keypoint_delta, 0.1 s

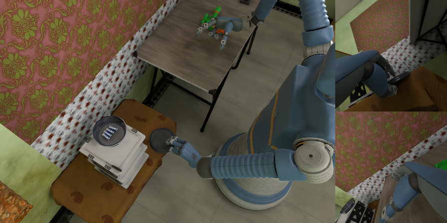R 269 1104 1124, -64 36 -68, -72 2 69, 154, tips 26 -18 196, 41 167 199, 11 168 200, -18 65 107. L 41 1568 614, -75 48 45, 41 88 -25, 44, tips 27 -40 198, 41 -110 200, 11 -110 199, -18 -64 107. Camera 1587, 1 87 49, 100 -1 0

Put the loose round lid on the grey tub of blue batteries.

R500500500499500500499500500t500500500i500500500m500500500r500500500 L500500500498496501502504499t500497500i500503500m500503500r500499500
